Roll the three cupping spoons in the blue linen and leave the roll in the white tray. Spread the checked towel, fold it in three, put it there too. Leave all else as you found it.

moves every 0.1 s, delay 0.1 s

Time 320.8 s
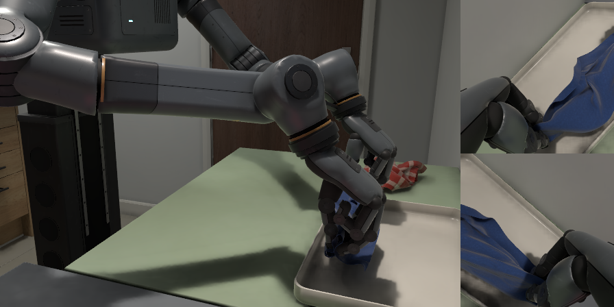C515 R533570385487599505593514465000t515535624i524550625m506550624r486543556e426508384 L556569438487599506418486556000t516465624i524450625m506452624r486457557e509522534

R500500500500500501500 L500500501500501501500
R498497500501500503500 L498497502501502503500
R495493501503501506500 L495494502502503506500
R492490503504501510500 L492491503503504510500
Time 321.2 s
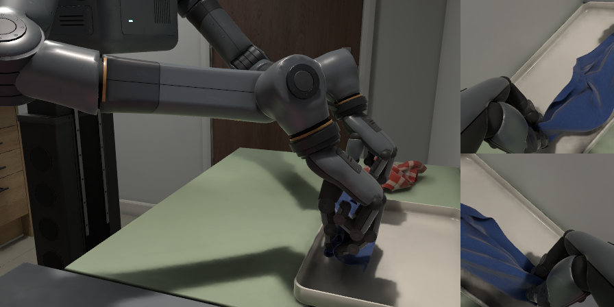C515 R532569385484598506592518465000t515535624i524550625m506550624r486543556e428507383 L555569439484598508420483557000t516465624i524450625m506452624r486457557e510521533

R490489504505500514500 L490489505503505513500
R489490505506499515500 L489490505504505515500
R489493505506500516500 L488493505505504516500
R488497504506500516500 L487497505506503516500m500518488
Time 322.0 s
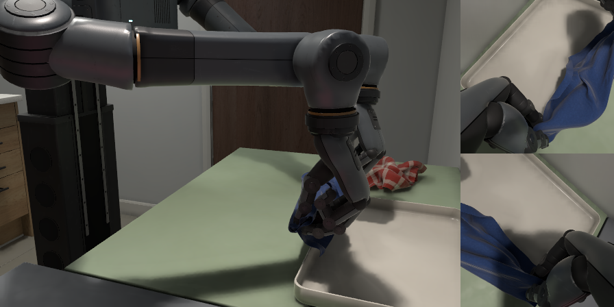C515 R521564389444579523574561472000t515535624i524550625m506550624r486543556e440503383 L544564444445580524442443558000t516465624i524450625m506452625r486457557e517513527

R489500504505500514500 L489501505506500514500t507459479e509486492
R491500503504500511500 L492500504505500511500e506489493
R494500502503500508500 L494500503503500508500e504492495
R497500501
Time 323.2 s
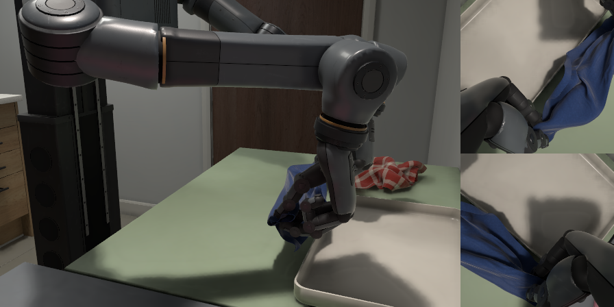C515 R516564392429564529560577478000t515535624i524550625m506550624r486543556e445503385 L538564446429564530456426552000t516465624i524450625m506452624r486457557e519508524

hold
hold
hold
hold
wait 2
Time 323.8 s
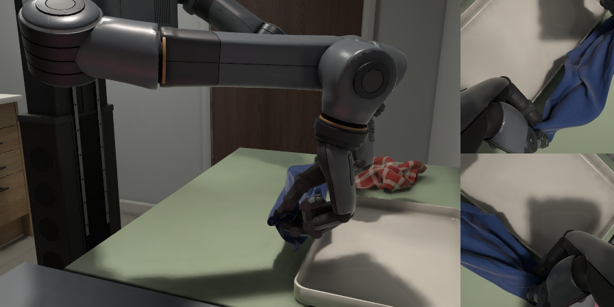C515 R516564392429564529560577478000t515535624i524550625m506550624r486543556e445503385 L538564446429564530456426552000t516465624i524450625m506452624r486457557e519508524

hold
hold
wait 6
R499500500 L500500501500500499500
R497501501499500497500 L498501502499500496500
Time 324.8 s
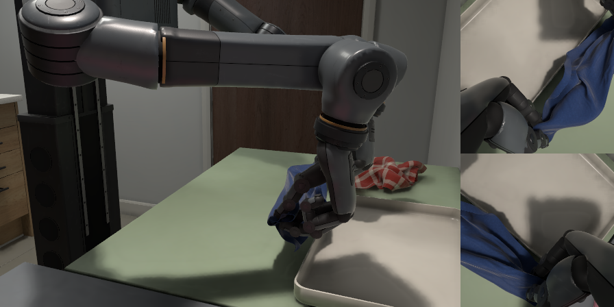C515 R516564392429564529560577478000t515535624i524550625m506550624r486543556e445503384 L538564446430564530456427552000t516465624i524450625m506452624r486457557e519508524

R494503502497500494500 L494503503498499493500
R489505504495500490500 L490505504497498489500
R486506505495500486500 L487507506496498486500
R485507506494500484500 L485507507495498484500
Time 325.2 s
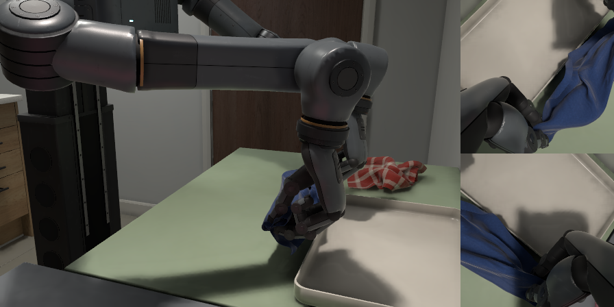C515 R512567393439576525571565473000t515535624i524550625m506550624r486543556e434504382 L535567447440576526444437554000t516465624i524450625m506452624r486457557e518513533

R485508506494500484500 L485508506495498484500
R486510505494500484500e461497495 L487509506495498484500
R488511504494500484500 L488511505495498484500
R490513504494500484500 L490513504494499484500
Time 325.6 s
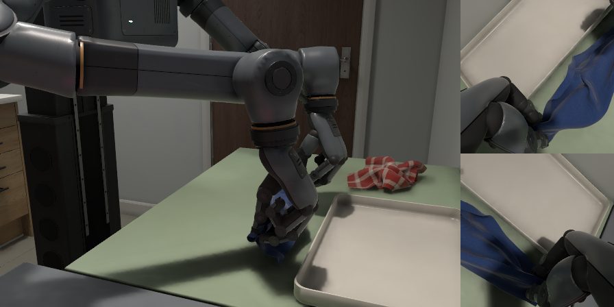C515 R507571395460590516584543468000t515535624i524550625m506550624r486543556e417503380 L530571450461590518429458556000t516465624i524450625m506452624r486457557e514520544

R491514504493500484500 L491514504494499484500
R492515503493500484500 L492515504494500485500e490507517
R493515503494500485500 L493515503494500486500e490506516
R495513502496500488500 L495512502495500488500
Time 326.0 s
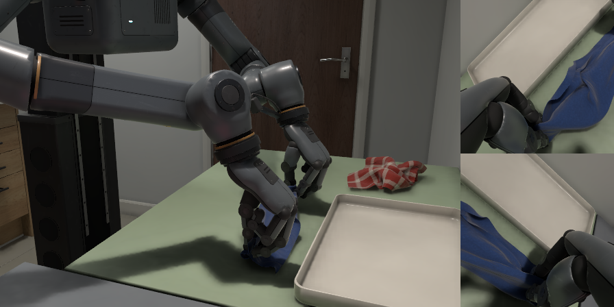C515 R505577396480598507591522465000t515535624i524550625m506550625r486543556e407504382 L528577451480598510422478558000t516465624i524450625m506452624r486457557e510523550

R496509502497500492500 L497509502496500492500
L499505501498500496500
R500502500500500499500
hold
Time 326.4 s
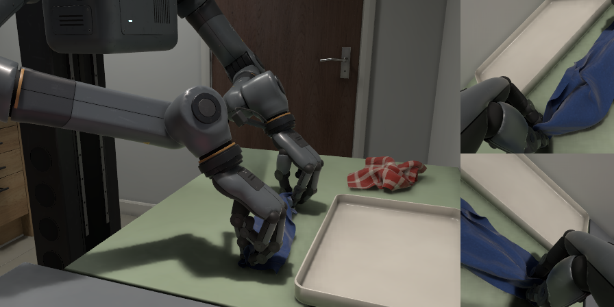C515 R504580397490599504593511464000t515535624i524550625m506550625r486543556e400507386 L527580451490599505420489559000t516465624i524450625m506452624r486457557e507525554

L500501500
hold
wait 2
Lt506464482i499518491m500513491
Lt503484494i500498500m500497498r500502504
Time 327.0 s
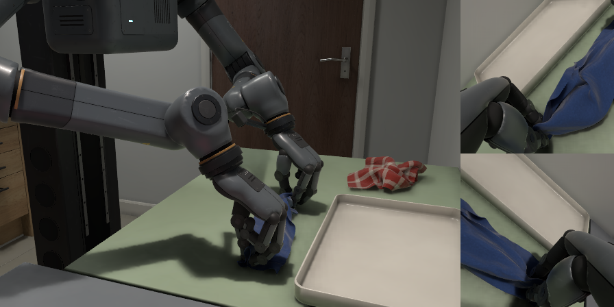C515 R504580397490599504593511464000t515535624i524550625m506550625r486543556e400507386 L527580451490599505420489559000t516465624i524450625m506452624r486457557e507525554

Lt501510500i502479502m500479501r500501505
Lt501520500i502474500m500475501r500503508
Lt500525500i502475498m500477500r500502507
Lt500515500i501485498m500485500r500501505
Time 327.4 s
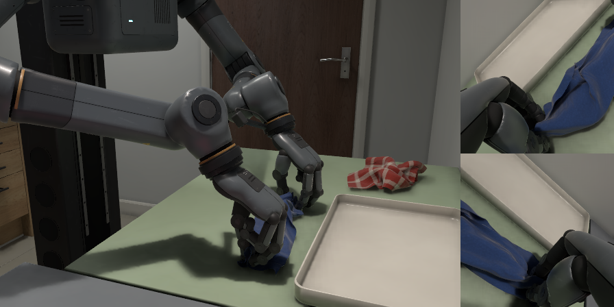C515 R504580397490599504593511464000t515535624i524550625m506550625r486543556e400507386 L527580451490599505420489559034t517479624i526427625m506429625r487460564e507525554

Li501493499m500494500
Lt500500501i500500501
Lt500499500i500502500
hold
L501498502i500502500
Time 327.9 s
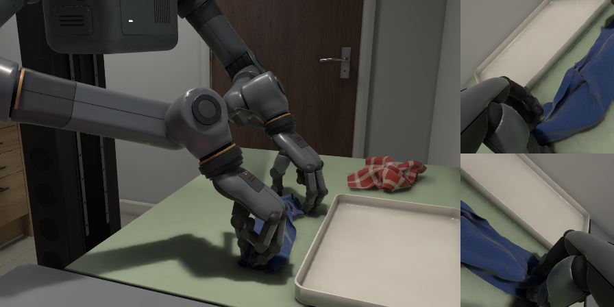C515 R504580397490599504593511464000t515535624i524550625m506550625r486543556e400507386 L527580451490599505420489559044t517484624i526422624m506423624r487460567e507525554

L503493507
L503483508
L502470506
L500468499499502496500
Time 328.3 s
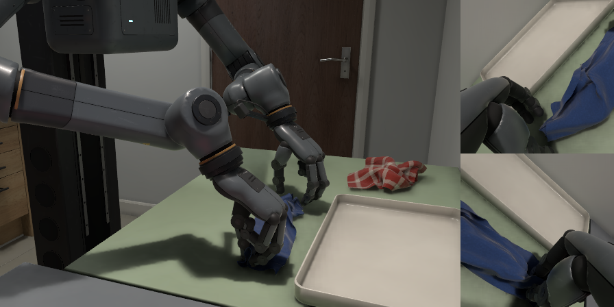C515 R504580397490599504593511464000t515535624i524550625m506550625r486543556e400507386 L528573454490599505420489559044t517483624i526423625m506423625r487460567e508523557

L496476489496504489500
L494485482495505485500e502500493
L493493480494505484500e501501491
L493498480494505484500
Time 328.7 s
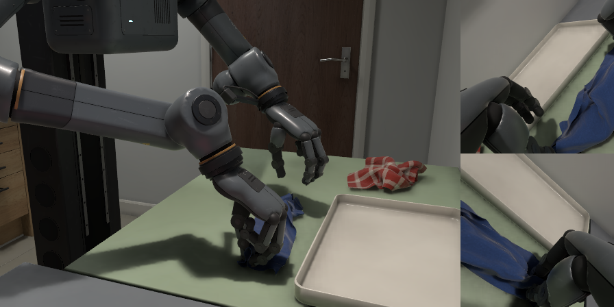C515 R504580397490599504593511464000t515535624i524550625m506550625r486543556e400507386 L526565447510599498424509565044t517483624i526423625m506423625r487460567e509523555

L493500481494505484500
L494500484495504487500
L495500488496503490500
L497500493498502494500
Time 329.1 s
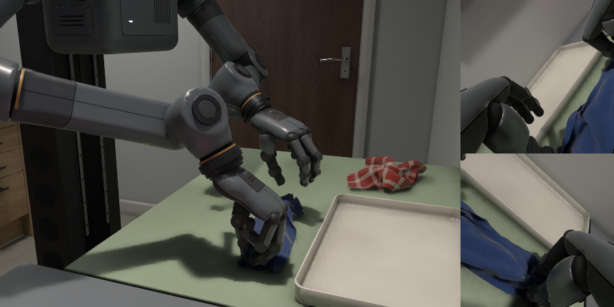C515 R504580397490599504593511464000t515535624i524550625m506550625r486543556e400507386 L524565440530595489432529568044t517483624i526423625m506423625r487460567e507525551

L499500497499501498500
L500500499
hold
hold
L500507496501500503500
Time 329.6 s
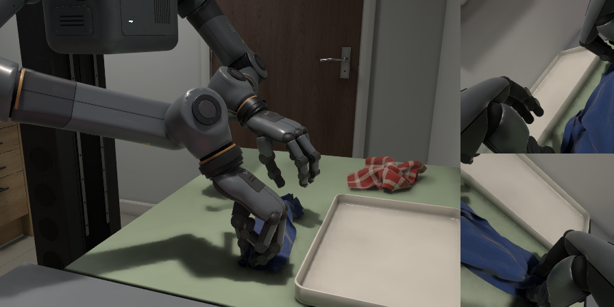C515 R504580397490599504593511464000t515535624i524550625m506550625r486543556e400507386 L524565439531594488433531568044t517483624i526423625m506423625r487460567e507525551

L500515492502499506500
L501519489502498508500
L501520489502498508500e499501485
L502516492
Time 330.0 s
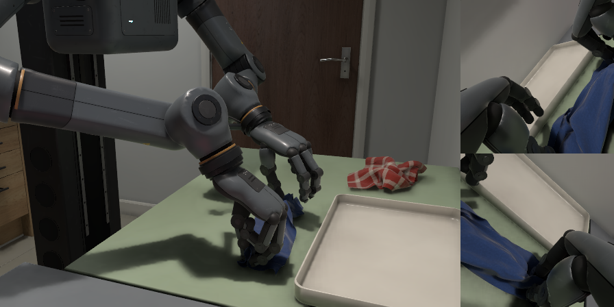C515 R504580397490599504593511464000t515535624i524550625m506550625r486543556e400507386 L524573435521597492429521567044t517483624i526423625m506423625r487460567e506526545

L504512496
L505509498499500499500
L507507498499500497500
L509506498498499495500
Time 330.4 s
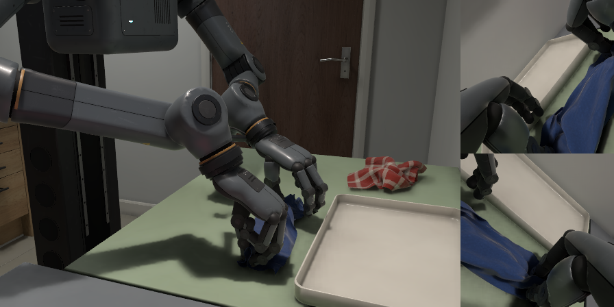C515 R504580397490599504593511464000t515535624i524550625m506550625r486543556e400507386 L526577433523597491429522567044t517483623i526423625m506423625r487460567e506526543

L510504498497499493500
L510503499497500492500
L511503499497500492500
L513504499497500493500
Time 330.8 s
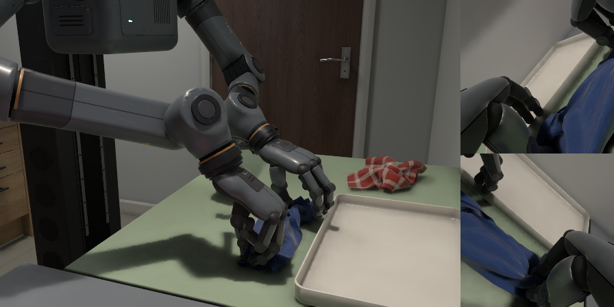C515 R504580397490599504593511464000t515535624i524550625m506550625r486543556e400507386 L530577432531594488431532565043t517483623i526423625m506423625r487460567e505526543

L513505499498500494500
L514506500498500494500t500502501
L514504501498500494500t500503501
L514496502499500498500t500504501
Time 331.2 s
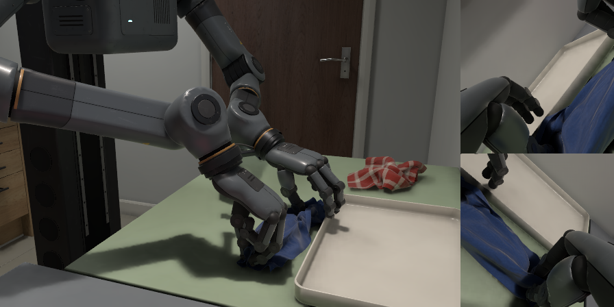C515 R504580397490599504593511464000t515535624i524550625m506550625r486543556e400507386 L535577431540590484435540564041t517481623i526423625m506423625r487460567e505526543

L512487504501500503500t499505501e510492505
L505480509503499508500t499503500e511491509
L496478516504497512500t499500500e508494513
L486484523505496514500t500499499e503498516
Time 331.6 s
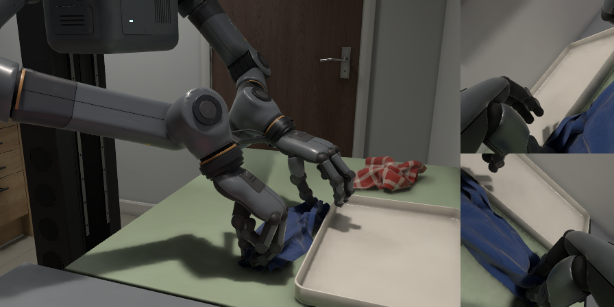C515 R504580397490599504593511464000t515535624i524550625m506550625r486543556e400507386 L538570435530595488430531564045t517485624i526423625m506423625r487460567e509523547

L480491528506495516500e498500517
L478495530506494516500e495502517
L479496528505494515500e495502516
L483497523504495512500
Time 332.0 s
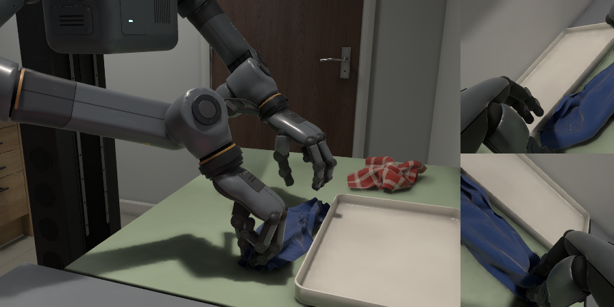C515 R504580397490599504593511464000t515535624i524550625m506550625r486543556e400507386 L529568447511599497421511560044t517484623i526423625m506423625r487460567e509523553

L489497516504496509500
L494499508
hold
hold
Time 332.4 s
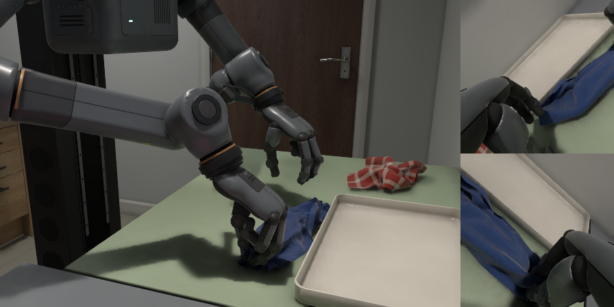C515 R504580397490599504593511464000t515535624i524550625m506550625r486543556e400507386 L525567453500600501418500557044t517484623i526423625m506423625r487460567e507524557

hold
L507504496499500500500t500495500i499505500m500505500
L514511493
L519519491499500500500i499505500m500505500
L519524491t500496500i500503500m500503500
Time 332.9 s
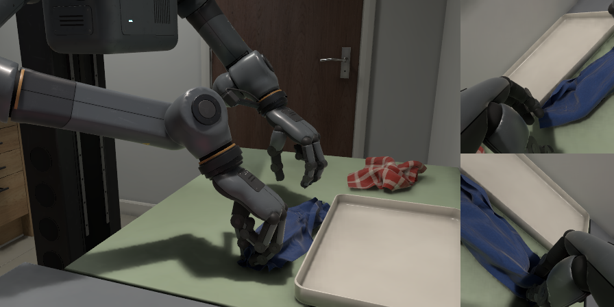C515 R504580397490599504593511464000t515535624i524550625m506550625r486543556e400507386 L527569451500600500418500557038t517481623i526427625m506426625r487460567e507524556

L513522494i500503500
L505517497t501488498i499507498m500506498r500500498
L500512500t500499500i500501500m500501500r500500501
L499509501i500498500r500500501
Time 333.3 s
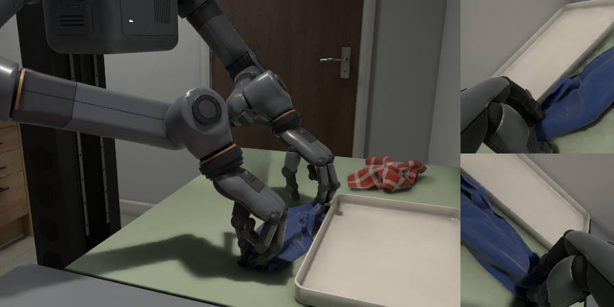C515 R504580397490599504593511464000t515535624i524550625m506550625r486543556e400507386 L533579448500600500418500557025t517473623i525433624m506431624r487460566e507525553

L500505500m500497501r500500501
hold
Li500498500
hold
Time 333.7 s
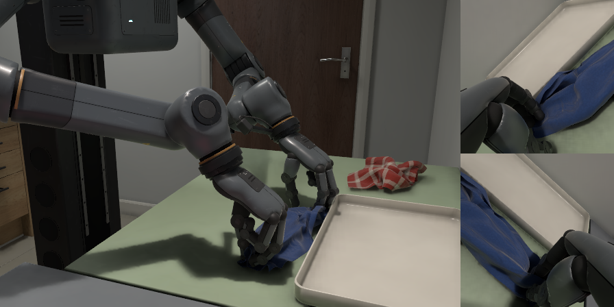C515 R504580397490599504593511464000t515535624i524550625m506550625r486543556e400507386 L533581448500600500418501557030t517477623i526430624m506430624r487460567e506525553

hold
L500502500i500498501
hold
L500503500
hold
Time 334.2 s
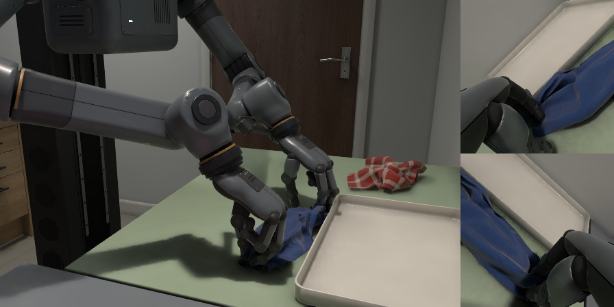C515 R504580397490599504593511464000t515535624i524550625m506550625r486543556e400507386 L533581448501600499418501557031t517477623i526430625m506429624r487460567e506526553

hold
L500503501t500498500i500502500m500502500
Lt500496500i500505500m500505500
L499503501t500496500
L498503502t500496500i499505500m500505500
Lt500497500i499505500m500505500
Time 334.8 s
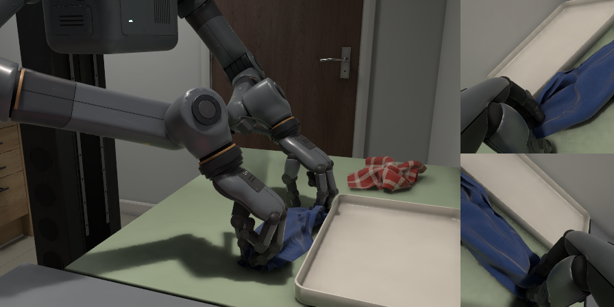C515 R504580397490599504593511464000t515535624i524550625m506550625r486543556e400507386 L533581448501600499418501557023t517473623i525433625m506434624r487460567e506526553

L498503502t500497500i499505500m500505500
L498503502t500497500i499506500m500505500
L498503502t500496500i499506500m500505500
L498503502t500496500i499506500m500505500
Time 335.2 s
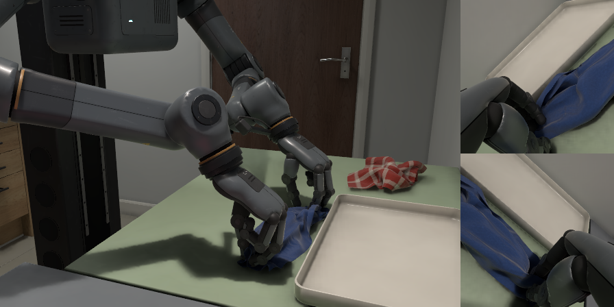C515 R504580397490599504593511464000t515535624i524550625m506550625r486543556e400507386 L532581448501600499418501557014t517470623i525439625m506440624r487460567e506526553

L498503502t500496500i499506500m500505500
L498503502t500496500i499506499m500505500
L498504502t500496500i499507499m500505500
L498504502t500496500i499506499m500505500
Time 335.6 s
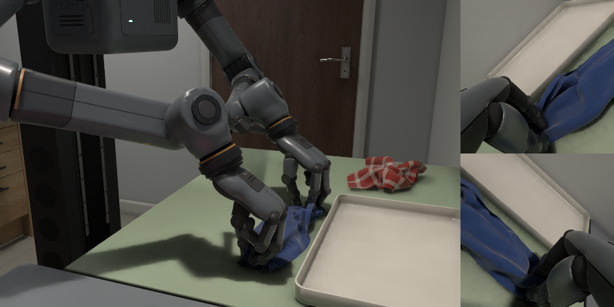C515 R504580397490599504593511464000t515535624i524550625m506550625r486543556e400507386 L532581449501600499418501557003t517465623i524446625m506446625r487460567e505526554

Lt500496500m500505500
L499504503t500495500i500504499m500505500
Lt500494500i500501500
hold
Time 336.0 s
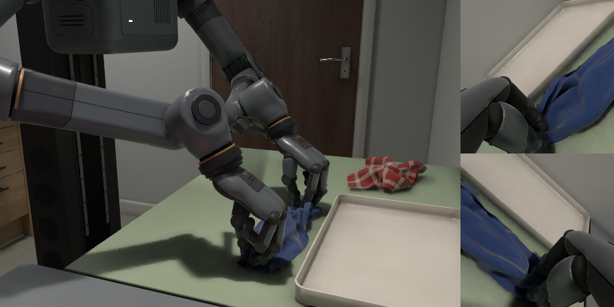C515 R504580397490599504593511464000t515535624i524550625m506550625r486543556e400507386 L531581449501600499418501557000t517464624i524449625m506450625r487460567e505526554

Lt502484494i499508497m500508495r500500499
L500505501t504470486i499517493m500515491r500500497
Lt506460478i498523489m500520487
Lr500500497
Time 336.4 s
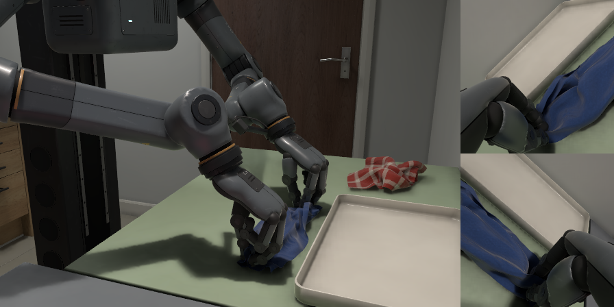C515 R504580397490599504593511464000t515535624i524550625m506550625r486543556e400507386 L531581449500600499418501557000t516462624i524449625m506452624r487460565e505526554

Lr500500497
Lr500500497
L501504502500500500500r500500497
Lr500500497
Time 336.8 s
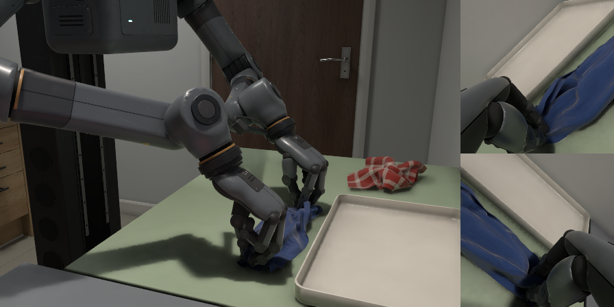C515 R504580397490599504593511464000t515535624i524550625m506550625r486543556e400507386 L531581449500600499418501557000t515460623i524452624m506453624r487460561e505526554

hold
R500497500 L499501502501500501500r500499497
R500492500500500501500 L497496503502501504500
R501488499501500503500 L495490503503502506500
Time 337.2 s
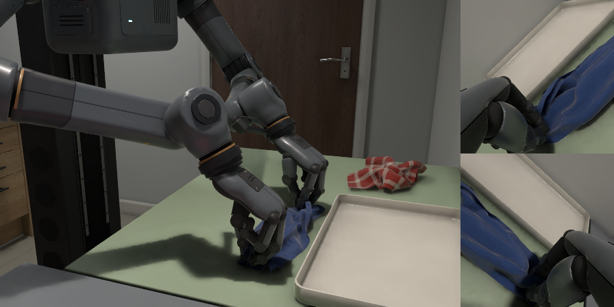C515 R504580397490599504593511464000t515535624i524550625m506550625r486543556e400506386 L531581449500600499418500557000t515460623i524452624m506453624r487459559e505526554

R502484499501500504500 L494485503504502507500r500499499
R503483499502500505500 L495482502504502509500
R504484499503500506500 L498480500504502510500r500498499
R505486498502500506500 L502482499504501509500
